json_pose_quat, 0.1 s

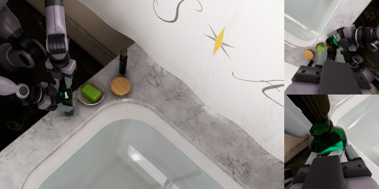R 584 32 83, 41 66 -63, 85 -53 -1, 74. L 585 32 216, 8 -4 -100, -91 -42 -5, 29. Camera 1227 -405 1475, -28 42 -87, 73 67 9
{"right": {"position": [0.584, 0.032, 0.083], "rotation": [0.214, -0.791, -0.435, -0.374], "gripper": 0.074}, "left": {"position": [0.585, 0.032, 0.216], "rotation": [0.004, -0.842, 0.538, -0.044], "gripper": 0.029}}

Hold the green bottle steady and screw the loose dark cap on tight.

{"right": {"position": [0.584, 0.032, 0.081], "rotation": [0.211, -0.790, -0.437, -0.375], "gripper": 0.064}, "left": {"position": [0.586, 0.033, 0.212], "rotation": [0.004, -0.842, 0.539, -0.013], "gripper": 0.019}}
